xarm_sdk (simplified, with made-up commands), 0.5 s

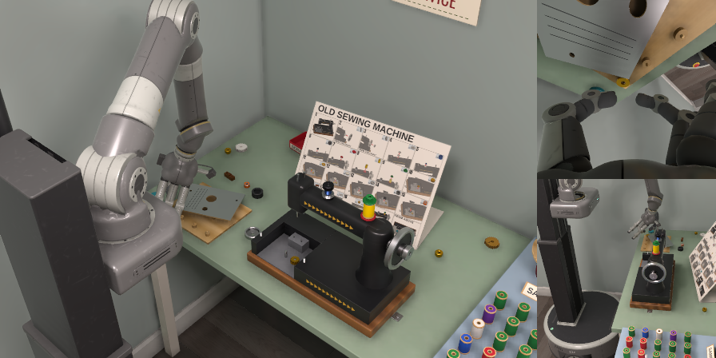R 417 314 54, -23 28 -93, -77 -64 0, 28, tips 0 -27 157, 30 124 157, 0 25 160, -30 124 157. Base. Camera -494 -939 1321, 57 54 -62, 67 -74 -2
arm.set_servo_cartesian([417.4, 314.4, 54.0, 179.7, 21.2, -50.5])
arm.set_gripper_position(159)
arm.move_thumb(0.0, -27.1, 157.4)
arm.move_index(30.3, 124.2, 156.8)
arm.move_middle(0.0, 24.6, 159.6)
arm.move_ring(-30.3, 124.5, 157.2)
base.move(0.0, 0.0, 0.0)

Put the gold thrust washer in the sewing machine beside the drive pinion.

arm.set_servo_cartesian([417.8, 319.5, 52.8, 180.2, 21.0, -49.5])
arm.set_gripper_position(161)
arm.move_thumb(0.0, -27.4, 157.5)
arm.move_index(30.3, 123.9, 157.0)
arm.move_middle(0.0, 24.7, 159.5)
arm.move_ring(-30.3, 123.8, 158.1)
